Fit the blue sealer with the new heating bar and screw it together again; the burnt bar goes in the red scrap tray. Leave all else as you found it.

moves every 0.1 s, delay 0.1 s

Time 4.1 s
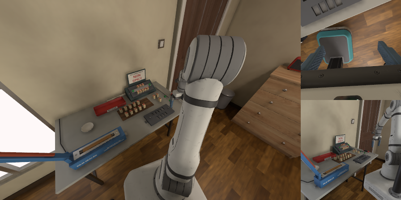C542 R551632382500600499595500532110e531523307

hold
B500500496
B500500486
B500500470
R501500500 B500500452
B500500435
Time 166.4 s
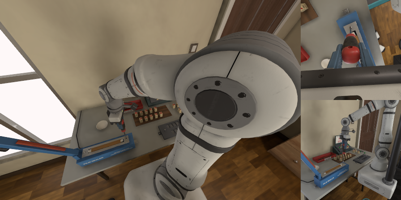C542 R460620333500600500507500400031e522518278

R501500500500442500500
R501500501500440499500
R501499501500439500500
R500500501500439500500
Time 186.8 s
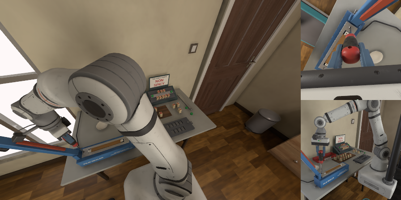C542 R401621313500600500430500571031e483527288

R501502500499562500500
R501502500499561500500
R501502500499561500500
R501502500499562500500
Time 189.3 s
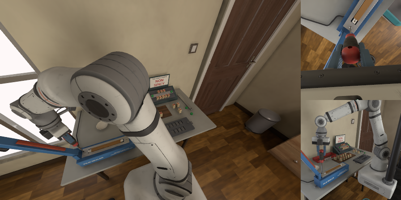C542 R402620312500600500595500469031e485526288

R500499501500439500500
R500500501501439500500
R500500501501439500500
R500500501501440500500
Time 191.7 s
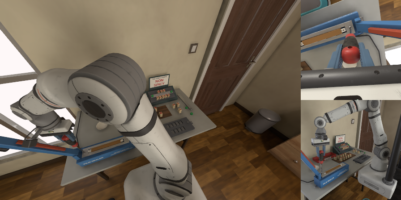C542 R401621312500600500401500512031e483527288

R501502501499561500500
R501502501499562500500
R501502500499562500500
R501502500499562500500
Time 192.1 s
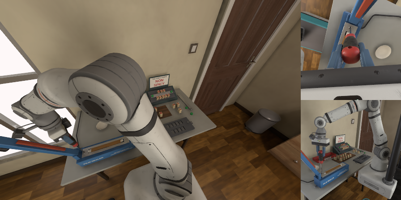C542 R401621313500600500447500585031e483527288

R501502500499561500500
R501502500499561500500
R501502500499562500500
R501502500499562500500
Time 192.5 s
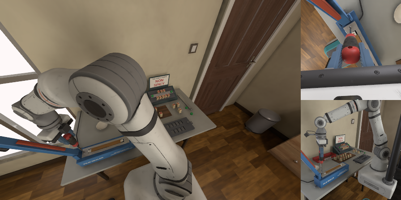C542 R401621313500600500534500594031e483527288

R501502500499562500500
R501502499499561500500
R501502499500561500500
R501502499500562500500
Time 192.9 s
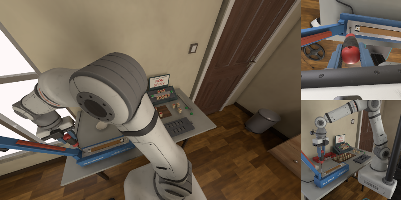C542 R402621312500600500595500533031e484526288

R500502499499562500500
R500502499499561500500
R500502499499561500500
R500502499499562500500
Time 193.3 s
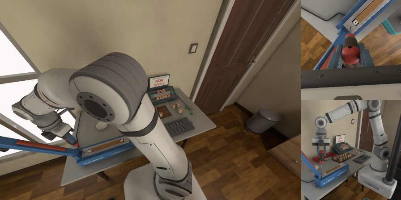C542 R402621312500600500590500456031e484526288

R499502499499558500500
R499502500500537500500
R500502500
hold
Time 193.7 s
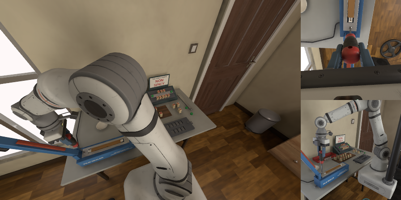C542 R401621312500600500544500410031e484526288

hold
R500498500
R500495500500496500500
R501494500500476500500
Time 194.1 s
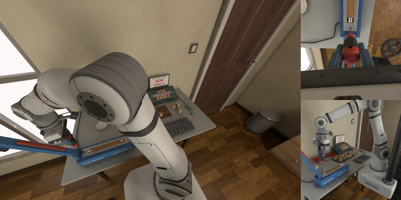C542 R401621312500600500546500411031e484526288

R501497500500453500500
R500499501501442500500
R500500501501440500500
R501499501501439500500
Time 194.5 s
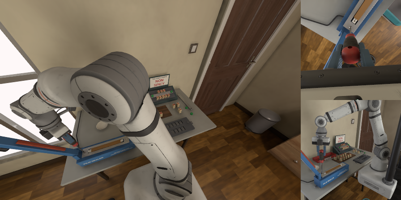C542 R402620312500600500595500468031e485526288

R501499501500439499500
R500500501500439499500
R499500501501439500500
R499500501501439500500
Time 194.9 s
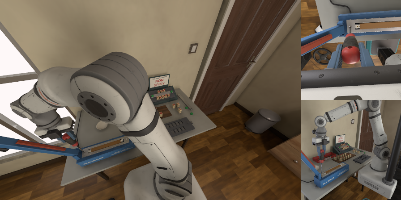C542 R402620312500600500584500555031e485526288

R500499501500439500500
R499500501500440500500
R499500501501440500500
R499500500501439500500
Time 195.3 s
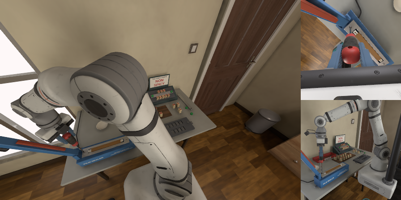C542 R401620313500600500510500600031e484526288

R499499499500439500500
R499499500500439500500
R499500500501439500500
R500500499501439500500
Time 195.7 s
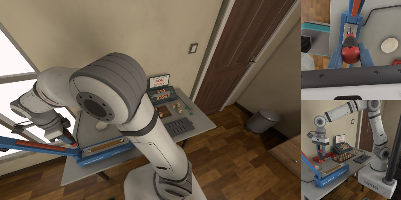C542 R401620313500600500428500569031e484527288

R500499498501439500500
R500499499500440500500
R500500499500440500500
R500501499500439500500
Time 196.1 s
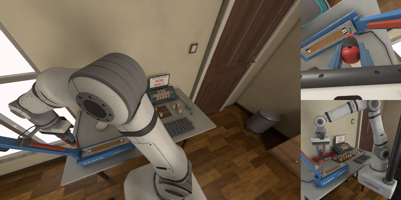C542 R401620312501600500401501487031e484527288

R500501499500443501500
R500503499500464501500
R500505500500491500500
R500504500500522500500
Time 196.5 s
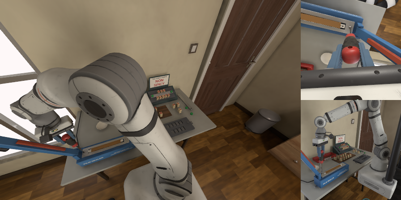C542 R401621312500600500421500439031e483527288

R500503500500547500500
R500502501499559500500
R500502501499561500500
R500502501499562500500
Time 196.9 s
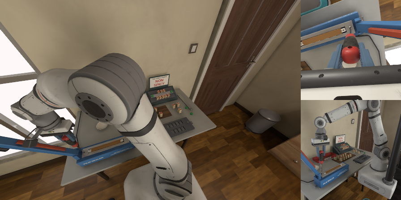C542 R401621312500600500401500511031e483527288

R501502501499562500500
R501502501499562500500
R501502501499562500500
R501502500499562500500
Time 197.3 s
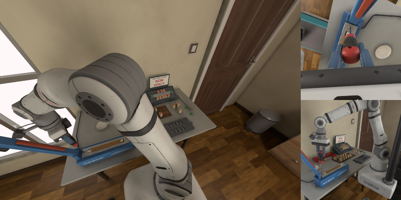C542 R401622313500600500447500585031e483527288

R501502500499561500500
R501502500499561500500
R501502500499562500500
R501502499499562500500
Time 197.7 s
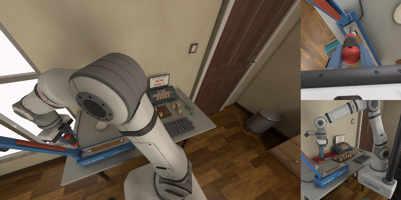C542 R401622313500600500533500594031e483527288

R501502499499562500500
R501502499499562500500
R501502499499562500500
R500502499499562500500
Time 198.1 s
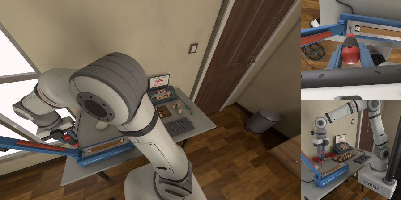C542 R402622312500600500595500532031e484526288

R500502499499561500500
R500502499499561500500
R500502499500562500500
R500502499500562500500
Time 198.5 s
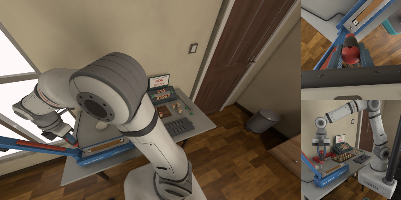C542 R401622312500600500584500446031e484526288

R499502499499558500500
R500502500499537500500
hold
R500502500500503500500
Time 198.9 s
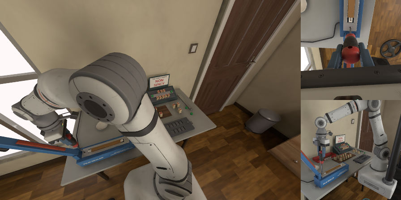C542 R401622312500600500544500410031e484526288

hold
hold
R500498500
R500494500500496500500
R501494500500475500500
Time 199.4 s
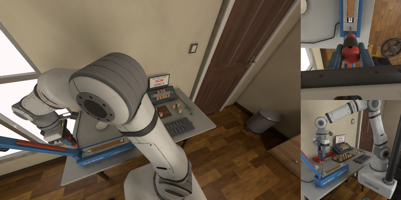C542 R401621312500600500544500410031e484526288

R501497500501453500500
R501500501501442500500
R501500501500440500500
R501499501500439500500
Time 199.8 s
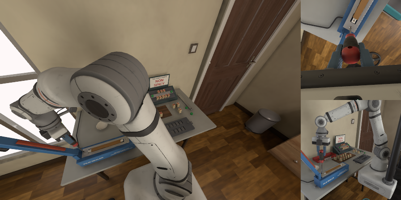C542 R402620312500600500586500448031e485526288

R500499501501439500500
R499499501501439500500
R500500501501439500500
R500500501501440500500
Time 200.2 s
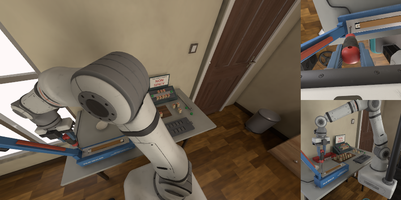C542 R402620312500600500589500545031e485526288

R500500501501440500500
R499499500501439499500
R499500500501439499500
R499500500500439500500
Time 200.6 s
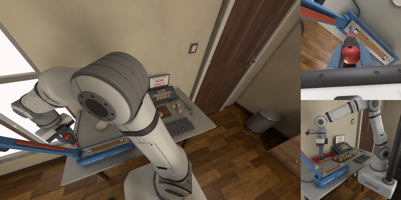C542 R401620313500600500520500598031e484526288

R499500500500439500500
R499499500501439500500
R499499499501439500500
R499499499500440500500
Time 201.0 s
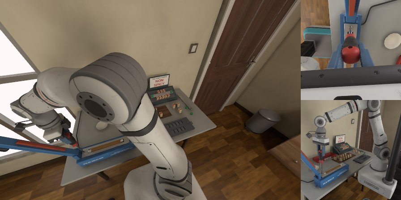C542 R401620313500600500436500577031e484527288

R499500499500440500500
R500500499501439500500
R500500499501439500500
R500499499500439500500
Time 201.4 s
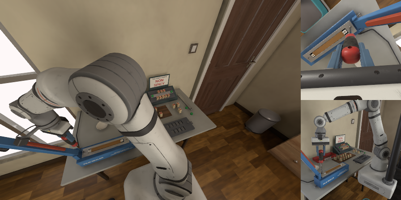C542 R401620312500600500400500498031e484527288

R500500499500443500500
R501500500500464501500
R501499500
R500499500500498500500
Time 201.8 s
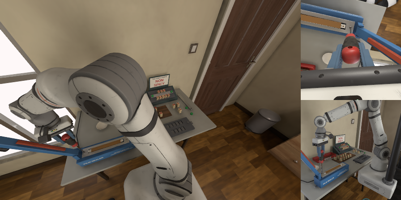C542 R401620312500600500422500438031e484526288

hold
hold
R500503500
R500507500500502500500
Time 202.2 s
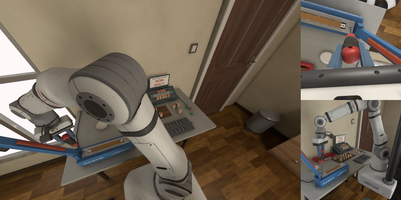C542 R401620312500600500422500437031e484527288

R500506500500512500500
R500502500500524500500
R500502500499530500500
R500502500499531500500
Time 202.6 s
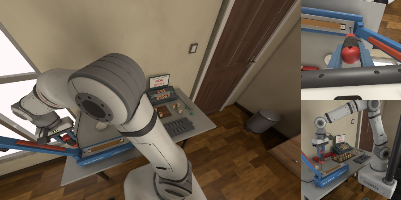C542 R401622312500600500410500457031e483527288

R500502500499531500500
R500502500499531500500
R500502500499531500500
R501502500499531500500
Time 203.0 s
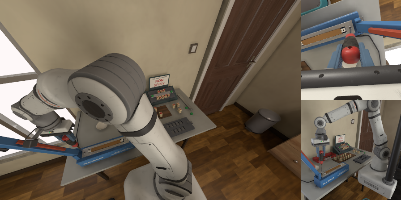C542 R401622312500600500400500500031e483527288

R501502500499532500500
R500502500499531500500
R500502500499524500500
R500502500499516500500
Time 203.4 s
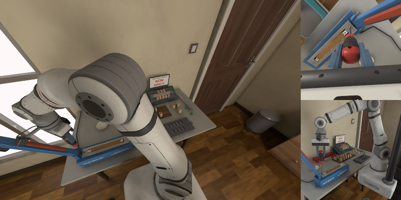C542 R401622313500600500409500541031e483527288

R500502500500512500500
R500502500500511500500
R500502500499512500500
R500502500499512500500
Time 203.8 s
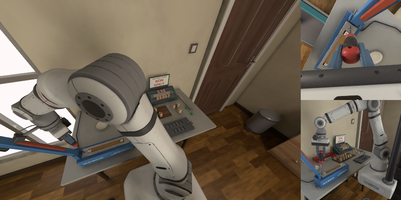C542 R401622313500600501417500556031e483527289

R500502500500512500500
R501502500500511500500
R501502500499511500500
R501502500499512500500
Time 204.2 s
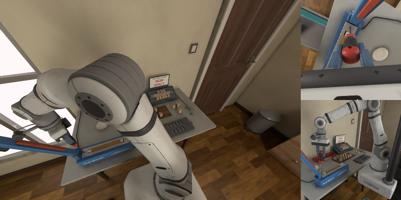C542 R401622313500600500426500567031e483527289

R500502500500512500500
R500502500500512500500
R500502500499512500500
R500502500499512500500
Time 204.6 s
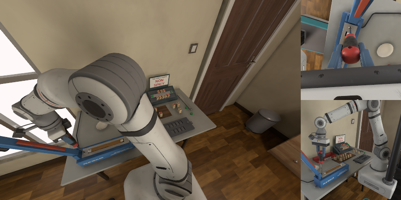C542 R401622313500600500437500578031e483527289

R500502500500512500500
R500502500500512500500
R500502500499512500500
R501502500499512500500
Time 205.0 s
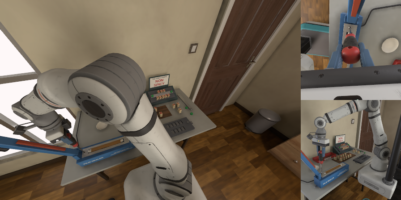C542 R401622313500600500449500586031e483527289

R501502500500512500500
R500502500500512500500
R500502500499513500500
R500500500500500500500
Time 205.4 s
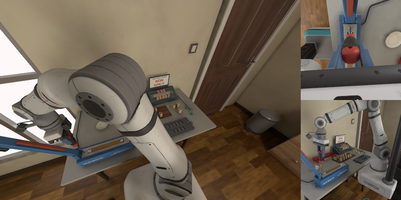C542 R401622313500600500462500593031e483527289

R500500500
hold
hold
hold
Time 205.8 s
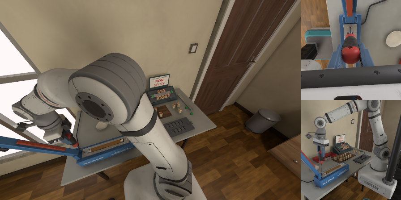C542 R401622313500600500460500592031e483527288

R500499500
R500495500
R501491500
R508486502500501500500
R517484506
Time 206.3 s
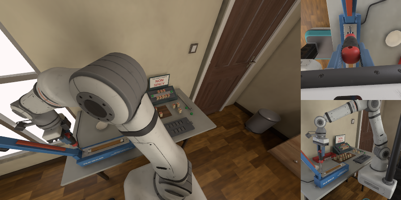C542 R402619313500600500461500592031e485526288

R536488513500503500500
R553495519500504500500
R562499522500505500500
R565500523500506500500
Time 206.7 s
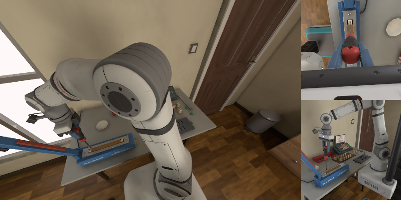C542 R419615319500600500465500594031e501521286

R566500524500506499500
R566499524500505499500
R562500522500505499500
R556502520501504499500
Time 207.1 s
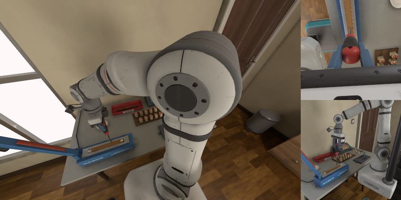C542 R446615328499600499473500596031e518518280

R538508514501503499500
R520513508
R506511503
hold
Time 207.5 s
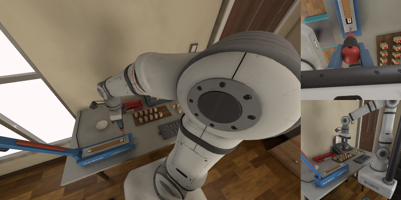C542 R461619333500600500476500597031e522518278

hold
R500499500
R500500501
R500504501
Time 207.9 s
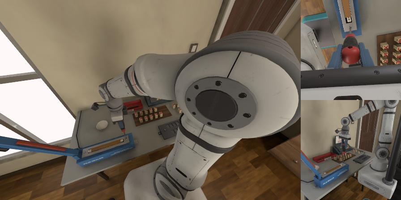C542 R461620333500600500476500597031e522518278

R500508501500502500500
R500506500500513500500
R500503500500524500500
R500503500500530500500
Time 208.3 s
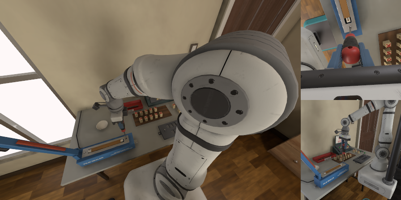C542 R460622334500600500494500600031e521518279

R500502500500531500500
R501502500500531501500
R501502500500531501500
R500502500500531500500
